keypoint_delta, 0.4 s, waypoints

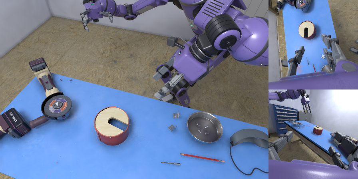R -189 527 913, 36 7 -93, -93 1 -36, 128. L 95 471 410, -51 86 1, 29 16 94, 68. Camera 740, 0 76 64, 100 0 0

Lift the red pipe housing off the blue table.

R500500500500500500500500500 L385621440547486557495513580
